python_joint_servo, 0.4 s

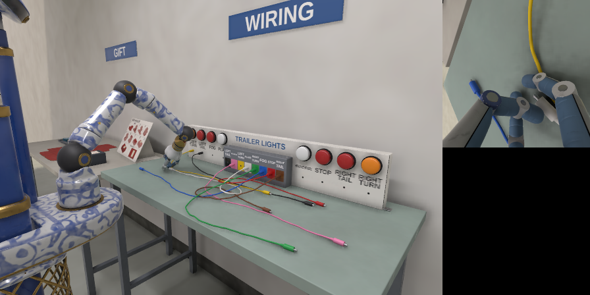R joints -12 42 -29 99 65 74 41, 542 86 24, 1 67 -74, -2 -74 -67, 24, tips 0 26 111, 15 9 146, -15 8 146. Torso joints 500. Base. Camera -343 -999 426, 76 61 -22, 62 -78 -1
arm.servo_j([-0.205, 0.733, -0.514, 1.721, 1.127, 1.294, 0.721])
arm.gripper.move(0.024)
arm.move_thumb(0.000, 0.026, 0.111)
arm.move_index(0.015, 0.009, 0.146)
arm.move_middle(-0.015, 0.008, 0.146)
torso.move(0.500)
base.move(0.000, 0.000, 0.000)

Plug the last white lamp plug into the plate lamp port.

arm.servo_j([-0.169, 0.753, -0.514, 1.709, 1.120, 1.307, 0.693])
arm.move_thumb(0.000, 0.026, 0.112)
arm.move_middle(-0.015, 0.009, 0.147)
